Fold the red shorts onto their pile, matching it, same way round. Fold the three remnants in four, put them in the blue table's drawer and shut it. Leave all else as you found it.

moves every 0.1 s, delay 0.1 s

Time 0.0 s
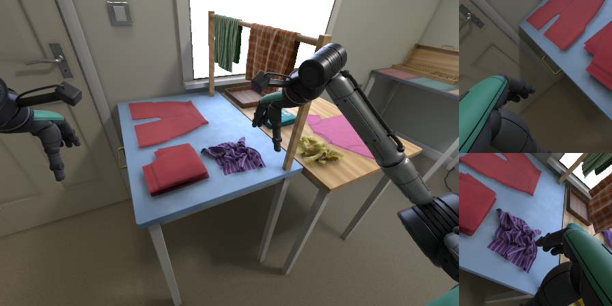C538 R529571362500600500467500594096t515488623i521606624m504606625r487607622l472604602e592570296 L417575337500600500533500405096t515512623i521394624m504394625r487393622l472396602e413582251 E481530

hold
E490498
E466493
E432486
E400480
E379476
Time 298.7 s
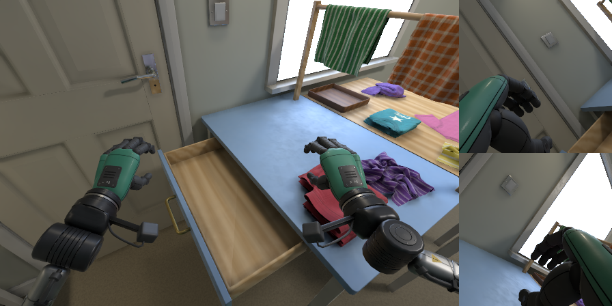C540 R549583338492562578494422562045t515517624i521577625m504577625r487577622l473579609e620566237 L454583337508562578494578438045t515483624i521423625m504423625r488423622l472420609e417603210 E500532

B489471433
B490473439
B491476445
B492479452
B494482459
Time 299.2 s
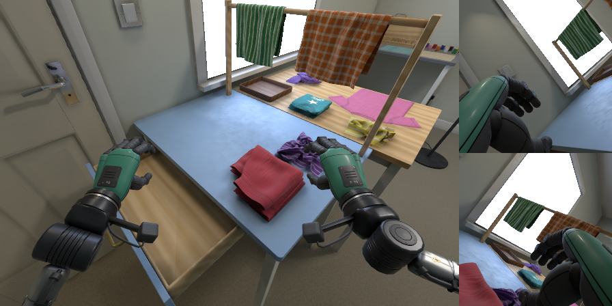C540 R549583338492562578494422562045t515517624i521577625m504577625r487577622l473579609e621566236 L454583337508562578494578438045t515483624i521423625m504423625r488423622l472420609e418603210 E500532

B495485467
B496489475
B498493484
B499497492
hold
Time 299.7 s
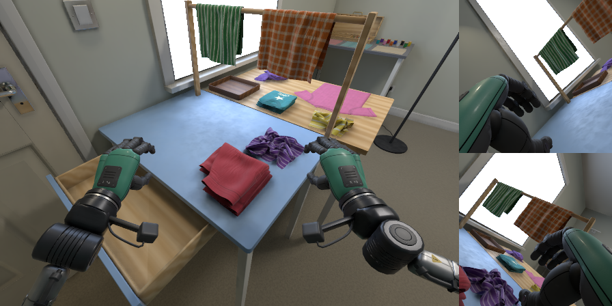C540 R549583338492562578494422562045t515517624i521577625m504577625r487577622l473579609e623566234 L454583337508562578494579438045t515483624i521423625m504423625r488423622l472420609e419603212 E500532

hold
hold
hold
R500505517496498499500 L513504516497502501500
R499510534493496498500 L525508532493504502500
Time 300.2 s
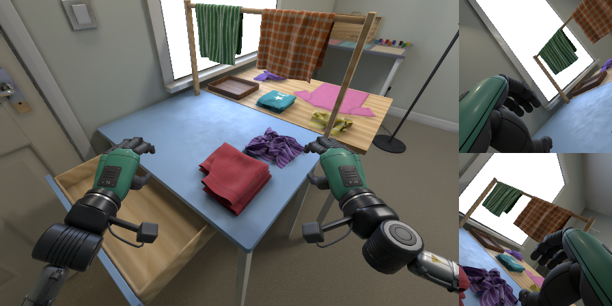C540 R549583338492563577493422562045t515517624i521577625m504577625r487577622l473579609e623566234 L455583338508562578494578438045t515483624i521423625m504423625r488423622l472420609e419603212 E500532

R498513542492494498500 L530509540491505502500
R498513542492494498500 L530509540491505502500
R498511540492495498500 L530508538492505501500
R498510539492495498500 L531508537492505501500
R498511540491494498500 L531509537492505502500
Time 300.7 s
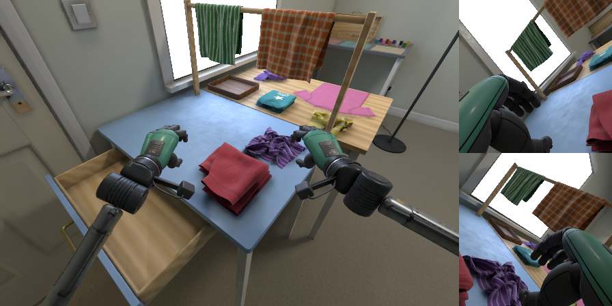C540 R548590360488574566484433572045t515517624i521577625m504577625r487577622l473579609e617572246 L471589358512574566485567428045t515483624i521423625m504423625r488423622l472420609e422604239 E500532

R498512541491494498500e489489535 L531509538491505502500
R499512541492494498500e487486536 L530509538491505501500
R499511541492495498500e484485535 L531509538492505501500
R498511540492495498500e481482536 L532508538492505501500e517475543
R497512539492494498500 L532508537492506502500e509466546
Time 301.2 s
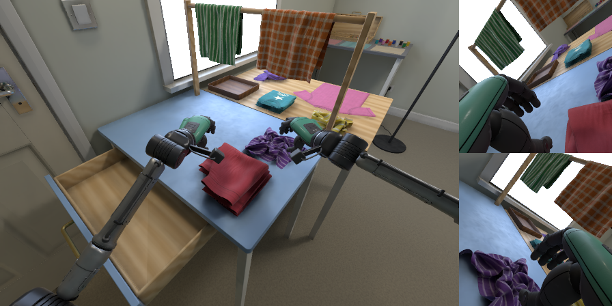C540 R547598381484584552474446580045t515517624i521577625m504577625r487577622l473579609e610567265 L488595379514584552476554419045t515483624i521423625m504423625r488423622l472420609e432597263 E500532

R498512539492495498500 L530508536492505502500e507460545
R500510538493496498500 L527507535493504501500e514460539
R501505525496497498500e478486522 L517504524496503500500e514473524
R501499510 L507501509
L501499500500500500500
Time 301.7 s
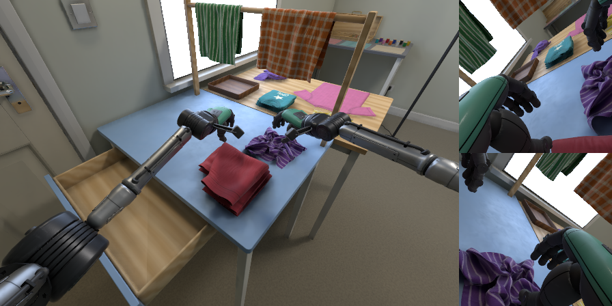C540 R546603398483590540466456583045t515517624i521577625m504577625r487577622l473579609e597555282 L500599394515590540468543416045t515483624i521423625m504423625r488423622l472420609e439578283 E500532

hold
R501501500
R501508500 L501504500
R500515500 L501509500
R500518500 L500511499
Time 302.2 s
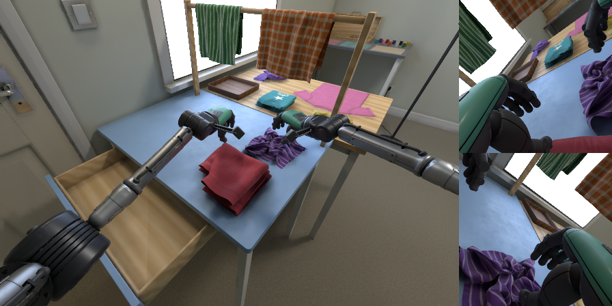C540 R547605398484590541466456583045t515517624i521577625m504577625r487577622l473579609e597556283 L501600394515590540468543416045t515483624i521423625m504423625r488423622l472420609e439578284 E500532

R500516500 L500510499
R499515500 L500509500
R499513500 L500508500
R501511500 L500506500
R500508499 L500505499
